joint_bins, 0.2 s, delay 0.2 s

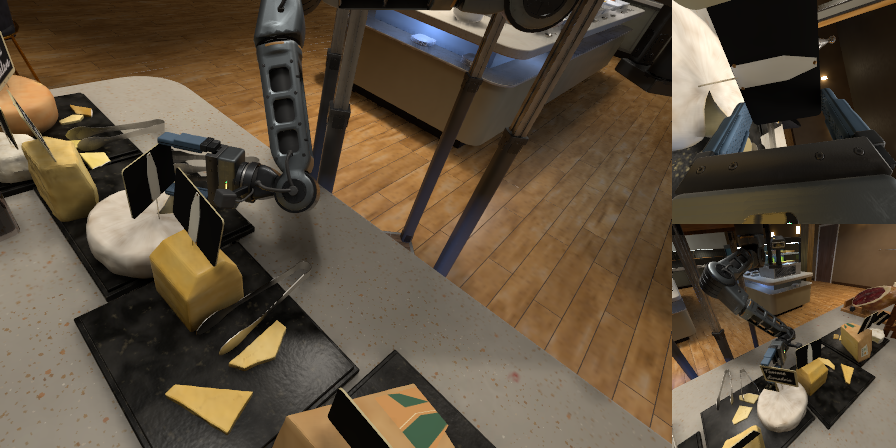R joints 97 86 -140 105 4 -109 -123, 475 -572 1021, -21 -98 -5, -10 -3 99, 88. Torso joints 476. Camera 1032 -374 1435, -73 14 -67, 3 98 17

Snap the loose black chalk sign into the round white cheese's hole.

128 128 128 128 128 128 127 224 128
